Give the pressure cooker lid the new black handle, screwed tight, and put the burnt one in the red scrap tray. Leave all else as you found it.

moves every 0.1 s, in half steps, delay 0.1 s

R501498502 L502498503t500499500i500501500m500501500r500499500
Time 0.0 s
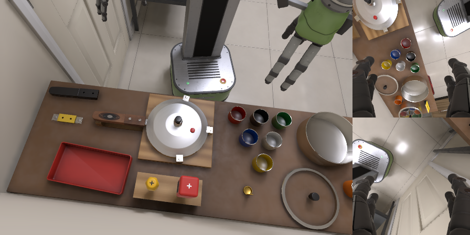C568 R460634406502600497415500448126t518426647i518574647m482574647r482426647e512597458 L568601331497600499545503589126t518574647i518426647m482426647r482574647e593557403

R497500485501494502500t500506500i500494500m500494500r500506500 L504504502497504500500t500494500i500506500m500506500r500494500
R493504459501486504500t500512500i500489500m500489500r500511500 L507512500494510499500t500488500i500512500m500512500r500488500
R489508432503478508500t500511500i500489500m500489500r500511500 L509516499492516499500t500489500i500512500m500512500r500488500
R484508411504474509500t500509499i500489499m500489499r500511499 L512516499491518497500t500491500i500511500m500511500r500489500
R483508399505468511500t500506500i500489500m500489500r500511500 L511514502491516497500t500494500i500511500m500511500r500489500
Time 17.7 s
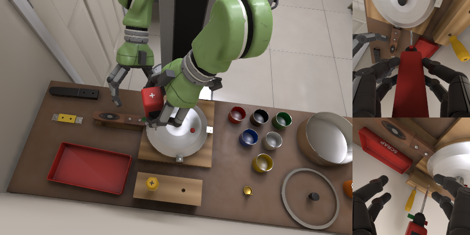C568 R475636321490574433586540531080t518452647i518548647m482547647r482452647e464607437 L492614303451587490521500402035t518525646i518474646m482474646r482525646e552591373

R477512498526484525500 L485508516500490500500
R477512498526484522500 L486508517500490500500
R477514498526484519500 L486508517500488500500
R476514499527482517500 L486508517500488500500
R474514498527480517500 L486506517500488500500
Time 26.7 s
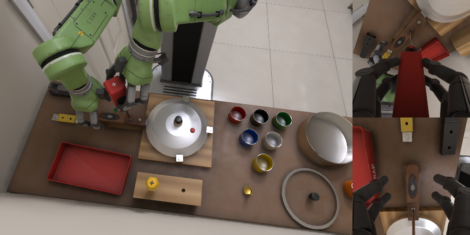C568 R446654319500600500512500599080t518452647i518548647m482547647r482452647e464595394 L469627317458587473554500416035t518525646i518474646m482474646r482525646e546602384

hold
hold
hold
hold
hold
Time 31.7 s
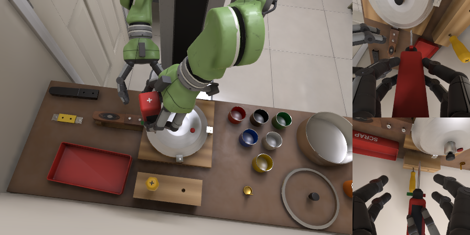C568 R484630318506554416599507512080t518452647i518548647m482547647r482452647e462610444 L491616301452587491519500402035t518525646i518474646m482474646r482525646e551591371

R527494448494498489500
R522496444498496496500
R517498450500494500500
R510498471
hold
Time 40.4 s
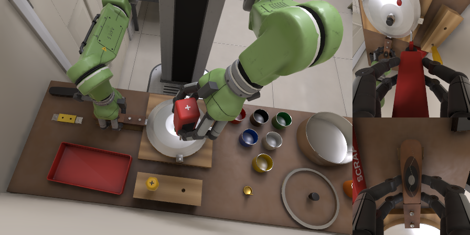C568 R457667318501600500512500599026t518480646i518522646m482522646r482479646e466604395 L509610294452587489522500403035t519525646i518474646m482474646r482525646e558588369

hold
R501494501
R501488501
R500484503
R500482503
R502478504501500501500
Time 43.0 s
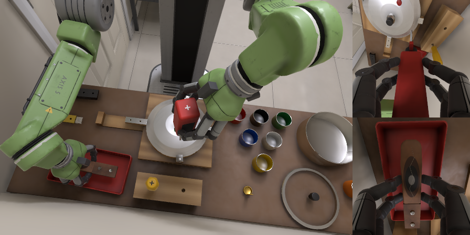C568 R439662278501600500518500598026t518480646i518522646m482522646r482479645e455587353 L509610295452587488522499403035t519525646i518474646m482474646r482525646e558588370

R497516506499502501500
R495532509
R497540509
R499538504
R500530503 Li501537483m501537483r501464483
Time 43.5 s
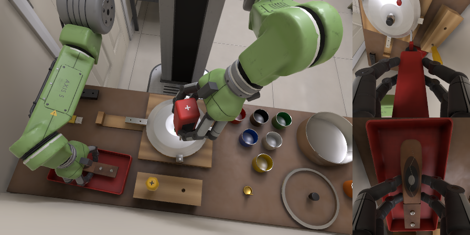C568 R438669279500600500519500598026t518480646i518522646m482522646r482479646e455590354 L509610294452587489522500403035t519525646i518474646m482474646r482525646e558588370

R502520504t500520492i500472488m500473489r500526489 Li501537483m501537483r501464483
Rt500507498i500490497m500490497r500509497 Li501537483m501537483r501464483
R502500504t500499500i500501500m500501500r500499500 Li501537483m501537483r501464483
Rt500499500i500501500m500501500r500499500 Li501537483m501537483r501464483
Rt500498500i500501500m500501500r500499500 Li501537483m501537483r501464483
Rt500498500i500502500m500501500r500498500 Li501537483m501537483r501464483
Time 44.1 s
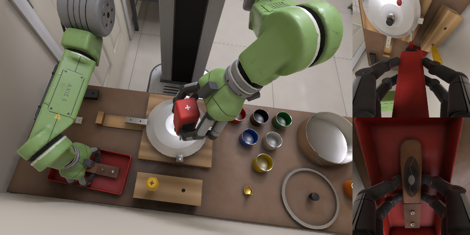C568 R438673279500600500519500598031t518478646i518524646m482524646r482477646e455591353 L509610294452587489522500403035t519525646i518474646m482474646r482525646e558588370

Rt500495500i500504500m500504500r500495500 Li501537483m501537483r501464483
Rt500495500i500505500m500506500r500495500 Li501537483m501537483r501464483
Ri500503500m500504500 Li501537483m501537483r501464483
Rt500498500 Li501537483m501537483r501464483
Li501537483m501537483r501464483
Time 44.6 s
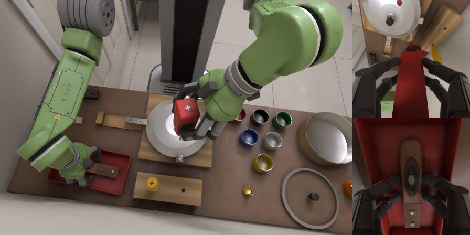C568 R438673279500600500519500598041t518472646i518529646m482529646r482472646e455591353 L509610294452587489522500403035t519525646i518474646m482474646r482525646e558588370

Li501537483m501537483r501464483
Li501537483m501537483r501464483
Li501537483m501537483r501464483
Li501537483m501537483r501464483
R501492501 Li501537483m501537483r501464483
R501470501 Li501537483m501537483r501464483
R502444504t500498500i500502500m500502500r500497500 Li501537483m501537483r501464483
R498432511 Li501537483m501537483r501464483
R492434523503498500500 Li501537483m501537483r501464483
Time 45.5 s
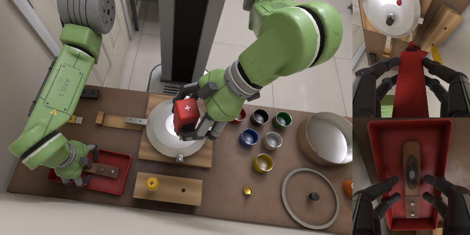C568 R438666279500600499519501598043t518470646i518530646m482530646r482471646e455590354 L509610294452587489522500403035t519525646i518474646m482474646r482525646e558588370

R479454552 Li501537483m501537483r501464483
R467478579506496500500 Li501537483m501537483r501464483
R461496595507494498500 Li501537483m501537483r501464483
R458498598507494498500e492510564 Li501537483m501537483r501464483e498500496
R459502599507494498500 Li501537483m501537483r501464483
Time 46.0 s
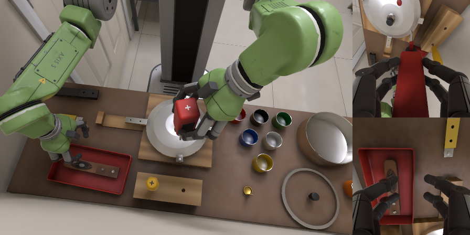C568 R430658299501600503515497599045t518469646i518531646m482531646r482469646e454593371 L509610294451587489522500403035t519525646i518474646m482474646r482525646e558588369

R458502598506494500500 Li501537483m501537483r501464483
R459504599506494500500 Li501537483m501537483r501464483
R459500596507494498500 Li501537483m501537483r501464483
R459502596508494500500 Li501537483m501537483r501464483
R459504596507496501500 Li501537483m501537483r501464483
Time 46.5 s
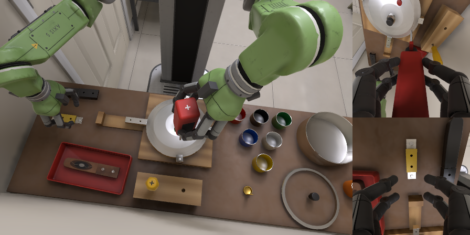C568 R419658324501600507510493599045t518469646i518531646m482531646r482469646e454595388 L509610294452587489522500403035t519525646i518474646m482474646r482525646e558588369

R466508589506496500500 Li501537483m501537483r501464483
R474514580506496500500 Li501537483m501537483r501464483
R488524563 Li501537483m501537483r501464484
R499530545 Li501537483m501537483r502464484
R502522524 Li501537483m502537483r502464483
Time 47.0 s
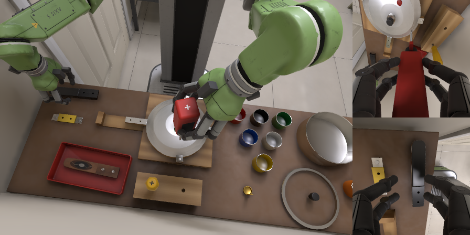C568 R413662341501600510508490599045t518469646i518531646m482531646r482469646e456597398 L509610295452587489522500403035t519525646i518474646m482474646r482525646e558588369

Li502537483m502537483r502464483
Li502537483m502537483r502464483
Lt499475490i502537483m502537483r502464484
R502500504 Li502537483m502537483r502464484
R499510507497500500500 Li502537483m502537483r502464483
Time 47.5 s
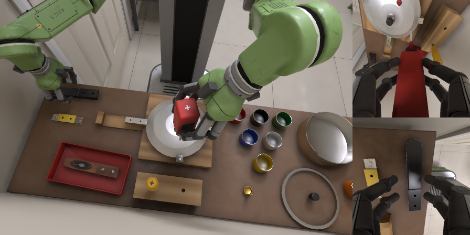C568 R413664343501599510508490599045t518469646i518531646m482531646r482469646e457598400 L509610294452587489522500403035t518525646i518474646m482474646r482525646e558588369

R498522511496498499500 Lt500475490i502537483m502537483r502464483
R496530513494498500500 Li501537483m502537483r502464484
R498532511 Li501537483m501537483r501464484
R500532508 Li501537483m501537483r501464484
R502528504 Li501537483m501537483r501464483
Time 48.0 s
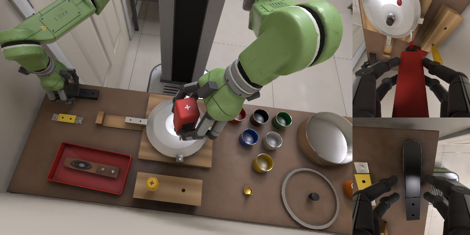C568 R412671345501600507507493599045t518469646i518531646m482531646r482469646e458601402 L509610294452587489522500403035t518525646i518474646m482474646r482525646e558588369

R500516503 Li501537483m501537483r501464483
R500504503 Li501537483m501537483r501464484
Li501537483m501537483r501464484
R503498503t500502500i500498500m500498500r500502500 Li501537483m501537483r501464484
Rt500504500i500496500m500496500r500504500 Li501537483m501537483r501464483
Rt500504500 Li501537483m501537483r501464483
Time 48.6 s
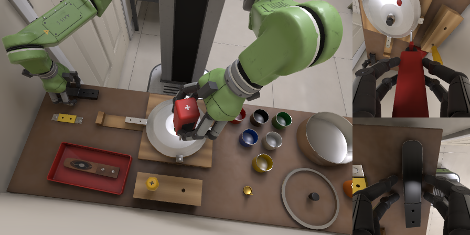C568 R412674345501600507507493600044t518470646i518530646m482530646r482469646e458602402 L509610294452587489522500403035t518525646i518474646m482474646r482525646e558588369

Rt500504500i500496500m500496500r500504500 Li501537483m501537483r501464484
Rt500504500i500496500m500496500r500504500 Li501537483m501537483r501464484
Rt500504500i500496500m500496500r500504500 Li501537483m501537483r501464484
Rt500504500i500496500m500496500r500504500 Li501537483m501537483r501464483
Rt500504500i500496500m500496500r500504500 Li501537483m501537483r501464483
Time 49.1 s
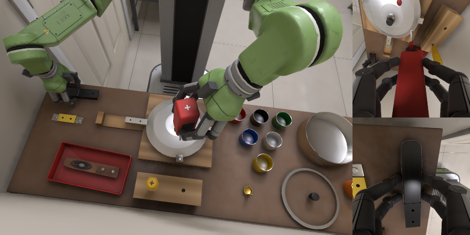C568 R412674345501600507507493600032t518477646i518525646m482525646r482475646e458602402 L509610294452587489522500403035t518525646i518474646m482474646r482525646e558588369

Rt500499500i500501500m500496500 Li501537483m501537483r501464484
Rt500504499i500494499m500495499r500505499
Rt500514495i500480493m500481493r500519493
Rt500524490i500467485m500468486r500531486
Rt500526488i500464482m500465482r500535483
hold
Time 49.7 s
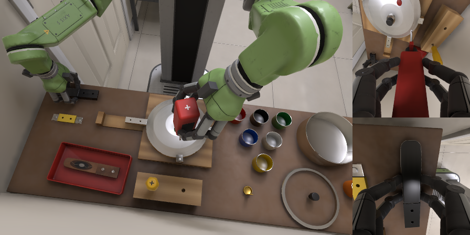C568 R412674345501600507507493600027t518479646i518522646m482522646r482479646e458603402 L509610294452587489522500403035t518525646i518474646m482474646r482525646e558588369

Rm500466483
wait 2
R503476491
R505452480
R508440471
R512444470
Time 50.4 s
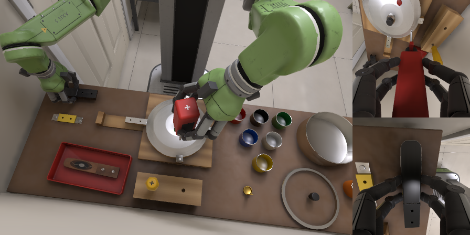C568 R413668342501600507507493600027t518479646i518522646m482521646r482479646e457600400 L509610294452587489522500403035t518525646i518474646m482474646r482525646e558588369

R526452467
R544464462499502499500e505480486 Le500500497
R561480461497502500500
R572494464497504500500
R578502463
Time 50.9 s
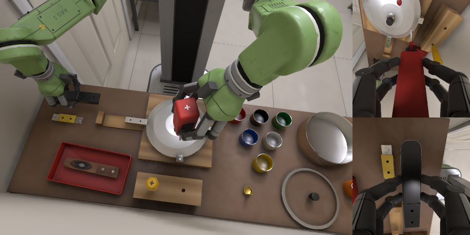C568 R423659332501600506508494599027t518479646i518522646m482521646r482479646e459597397 L509610294452587489522500403035t518525646i518474646m482474646r482525646e558588369

R579504462497504500500
R577504462
R574502462499502499500
R564500467499502499500
R553500476497504500500
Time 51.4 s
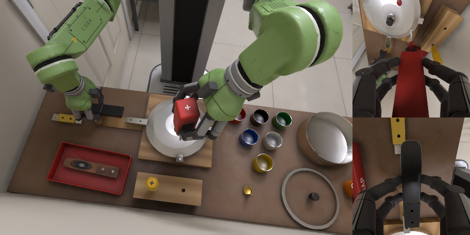C568 R441660323500600505511495599027t518479646i518522646m482521646r482479646e462598394 L509610294452587489522500403035t518525646i518474646m482474646r482525646e558588369

R531500488
R510498498499500499500
hold
hold
hold
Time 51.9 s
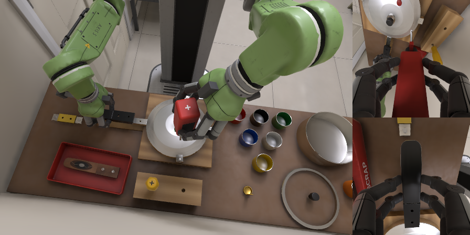C568 R448660319501600504512496599027t518479646i518522646m482521646r482479646e464599392 L509610294452587489522500403035t518525646i518474646m482474646r482525646e558588369

hold
R516502504489500500500
R533506506479500502500
R540506510476498502500 L502496504500500500500
R534506510477498504500
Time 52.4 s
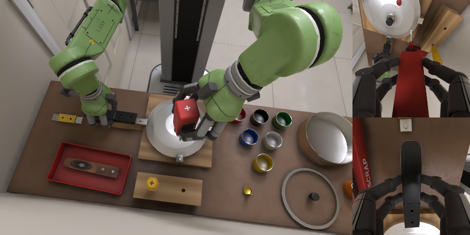C568 R452662319500600495512505599027t518479646i518522646m482521646r482479646e466603400 L509610294452587489522500403035t518525646i518474646m482474646r482525646e558588369

R519510506
R507512501
R501508496499500499500
R500504494500500500500
R498500496507500498500
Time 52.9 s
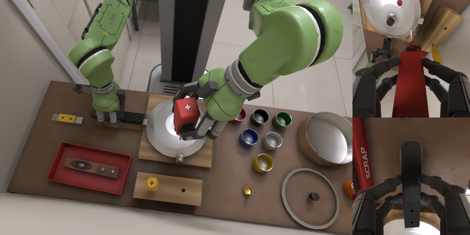C568 R456664319499599487511513599027t518479646i518522646m482521646r482479646e467605404 L509610294452587489522500403035t518525646i518474646m482474646r482525646e558588369

R500500497516500498500
R500502497518500498500
R500506497518500498500
R499510499514500500500
R501510501510500498500
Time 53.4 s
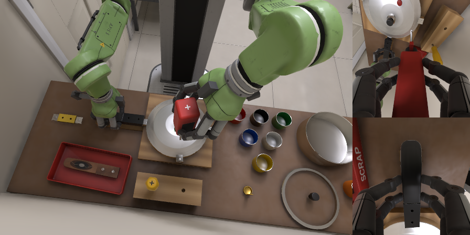C568 R456666318501600501511499599027t518479646i518522646m482522646r482479646e466602394 L509610294452587489522500403035t518525646i518474646m482474646r482525646e558588369

R507504501
R511500502
R509500503
hold
hold
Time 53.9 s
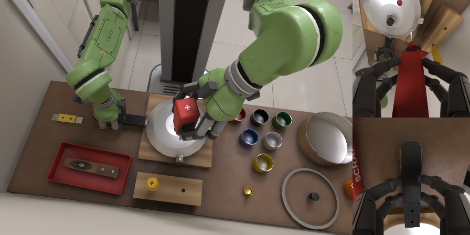C568 R457667318501600504511496599026t518479646i518522646m482521646r482479646e466602393 L509610294452587489522500403035t518525646i518474646m482474646r482525646e558588369

Rt500513495i500481493m500482493r500518493
Rt500499500i500499500m500499500r500501500
Ri500501500m500501500r500499500
R501502501t500499500i500501500m500501500r500499500
Rt500499500i500501500m500501500r500499500
Rt500498500i500502500m500502500r500498500
Rt500496500i500503500m500503500r500496500
Rt500497500i500503500r500497500
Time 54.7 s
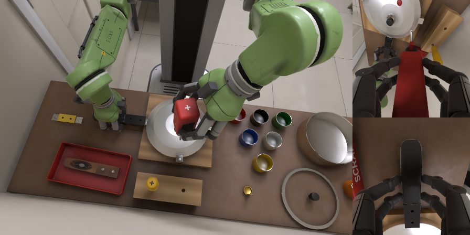C568 R457667318501600504511496599033t518476646i518525646m482525646r482476646e466602392 L509610294452587489522500403035t518525646i518474646m482474646r482525646e558588369

Ri500502500
Rt500498500m500502500r500498500
R500488503i500501500
R500472503
R501462501
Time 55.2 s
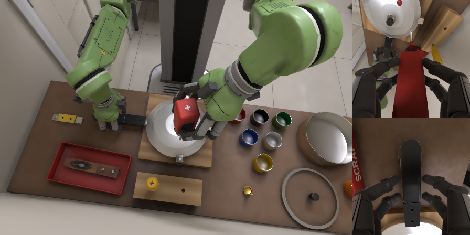C568 R457665318501600504511496599040t518472646i518528646m482528646r482472646e466601393 L509610294452587489522500403035t518525646i518474646m482474646r482525646e558588369

R501462501
R500472503
R500486503
hold
hold
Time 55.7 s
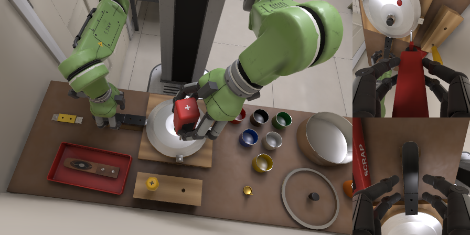C568 R457659318501600504511496599040t518472646i518528646m482528646r482472646e466599393 L509610294452587489522500403035t518525646i518474646m482474646r482525646e558588369

Ri500501501m500501501r500499501
Rt500493502i500507502m500507502r500493502
Rt500482504i500521504m500521504r500479504
Rt500464502i500532502m500532502r500468502
Rt500462498i500534499m500538498r500462498
Rt500475497i500528496m500528496r500472496
Rt500488498r500484497
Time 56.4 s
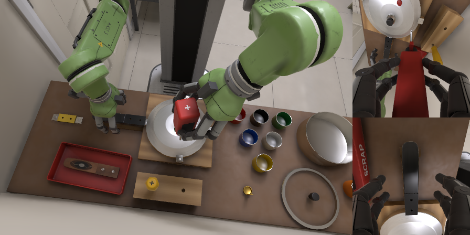C568 R457659318501600504511496599103t518439649i518557650m482558650r482442650e466599393 L509610294452587489522500403035t518525646i518474646m482474646r482525646e558588369

Rt500494499i500508498
hold
hold
R492500473499502501500t500505500i500497500m500497500r500503500
R484502444499504501500t500511500i500491500m500491500r500509500
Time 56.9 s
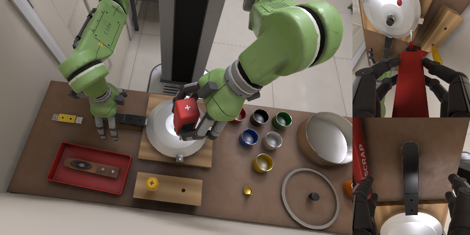C568 R457659318501600504511496599126t518425647i518574646m482574646r482426647e466599391 L509610294452587489522500403035t518525646i518474646m482474646r482525646e558588369

R478502422497506500500t500512500i500488500m500487500r500512500
R474504413497506500500t500510500i500489500m500488500r500511500
R473504412496506502500t500507500i500489500m500488500r500511500
R472504413496506502500t500506500i500489500m500488500r500511500
R475504416494506500500t500505500i500489500m500488500r500511500
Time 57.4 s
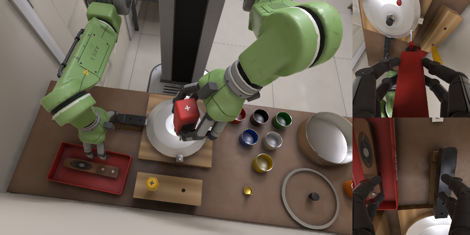C568 R450661296500600503516497599101t518441647i518558647m482557647r482442647e461594368 L509610294452587489522500403035t518525646i518474646m482474646r482525646e558588369

R478506422494504500500t500506500i500489500m500488499r500511500
R484518444496504502500t500507500i500488496m500488494r500511497
R489528465t500508500i500488492m500488489r500511493
R492534479t500509499i500488486m500488485r500512487
R495532485t500509496i500489487m500489489r500512486
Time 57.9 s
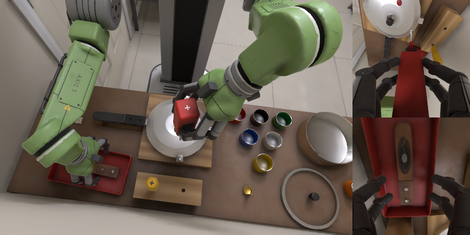C568 R446666279500600501519499598072t518451647i518539642m482537639r482460643e458589353 L509610294452587489522500403035t518525646i518474646m482474646r482525646e558588369

R498520493497500500500t500509492i500490491m500490494r500510490
Rt500509489i500489496m500490498r500510495
R502500504t500512487i500490499m500495500r500509499
Rt500511491i500495500m500495500r500505500
Rt500509495i500495500m500495500r500505500
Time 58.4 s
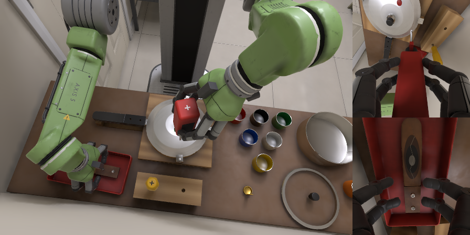C568 R445670277500600500519500598043t518465635i518524630m482524631r482475631e458589352 L509610294452587489522500403035t518525646i518474646m482474646r482525646e558588369

Rt500506499r500504500
Rt500505500r500504500
Rt500507500m500499500
Rt500503499i500498499m500497499r500502499
Rt500506497i500492496m500491496r500508496
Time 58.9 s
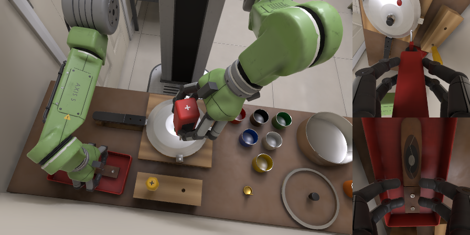C568 R445670278500600500519500598025t518478631i518519630m482519630r482481631e458589352 L509610294452587489522500403035t518525646i518474646m482474646r482525646e558588369

Rt500499500i500499500m500499500r500501500
Rt500503499i500495498m500497498r500505498
Rt500501501i500501502m500503502r500499502
R502506504t500501501i500500501m500500501r500500501
R502514507t500502500i500497500m500497500r500503500
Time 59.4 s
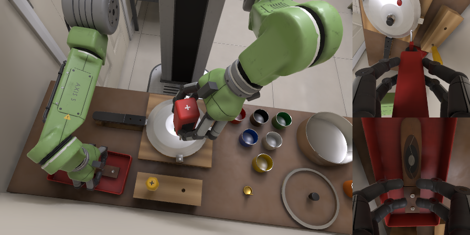C568 R445670278500600500519500598017t518482630i518515629m482515629r482485629e458589352 L509610294452587489522500403035t518525646i518474646m482474646r482525646e558588369

R502516507t500502501i500501501m500501501r500499501
R502510504
hold
hold
Rt500503500i500498500m500498500r500502500
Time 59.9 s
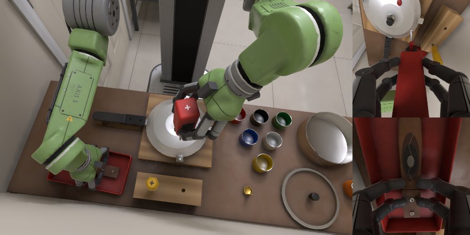C568 R445673278500600500520500598016t518484630i518516630m482516630r482485630e458590352 L509610294452587489522500403035t518525646i518474646m482474646r482525646e558588369

Rt500505500i500496500m500495500r500505500
hold
Rt500504500i500496500m500496500r500505500
Rt500503500i500496500m500496500r500504500
Rt500503501i500496501m500496501r500504501
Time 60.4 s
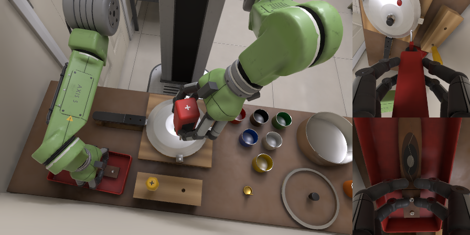C568 R445673278500600500519500598006t518489630i518511630m482511630r482490630e458590352 L509610294452587489522500403035t518525646i518474646m482474646r482525646e558588369

Rt500503500i500496500m500501500r500499500
Rt500504500i500495500m500501500r500499500
Rt500504500i500495500
R500496503t500500499i500499499m500497499r500503499
R500492503t500501498i500496497m500494497r500506497
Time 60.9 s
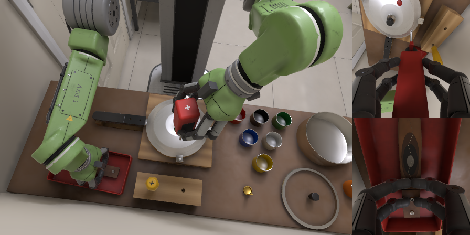C568 R445673278500600500520500598000t518493631i518507631m482511630r482490630e458590352 L509610294452587489522500403035t518525646i518474646m482474646r482525646e558588369

R500488503t500502497m500493497r500507497
R502482504t500503499i500496498
R502478504i500496498
R502476504t500502499
R500472503
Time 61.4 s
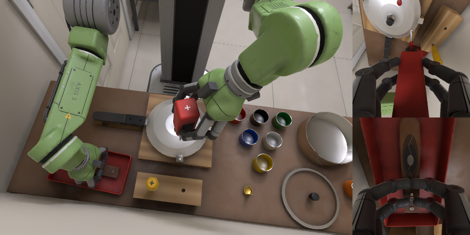C568 R445669278500600500519500598000t518494630i518506630m482510630r482491630e458589353 L509610294452587489522500403035t518525646i518474646m482474646r482525646e558588369

R500470506
R507456512t500501499i500498499m500496498r500504498
R518448528
R536460553500496500500
R552482576
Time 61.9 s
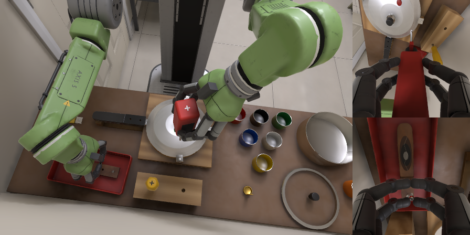C568 R448659282500600499519501598000t518493630i518506630m482510630r482491630e459589357 L509610294452587489522500403035t518525646i518474646m482474646r482525646e558588369

R561496587501496501500
R562498588503494500500
R562500588501494499500
R561502587501494499500t500500499i500499499 Lt501475490i499537483m499537483r499464484
R554504580 Li499537483m499537483r499464484
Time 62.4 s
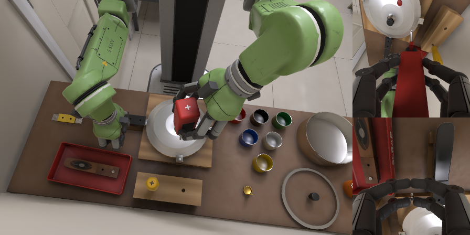C568 R463658304500600499515501599000t518493630i518506630m482510630r482491630e467598379 L510610294452587489522500402035t518525646i518474646m482474646r482525646e558588369

R546506568503496500500 Li499537483m499537483r499464484
R533514547t500502500i500498499 Li499537483m499537484r499464484
R519522529 Li499537483m499537484r499464484
R509518514 Li499537483m499537483r499464484
hold
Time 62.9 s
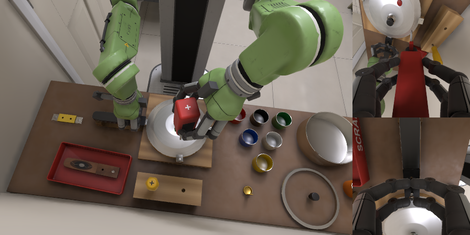C568 R472662317500600500512500599000t518493630i518506630m482510630r482491630e470603394 L510610294452587489522500403035t519525646i518474646m482474646r482525646e558588369

hold
hold
R501500501
R504504501
R504504501
R501504501
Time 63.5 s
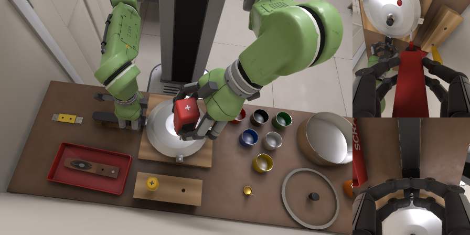C568 R473662317500600500512500599000t518493630i518506630m482510630r482491630e470603394 L509610294452587489522500403035t519525646i518474646m482474646r482525646e558588369

R499506501
R500508503
R500508503
R500506503
R500504503
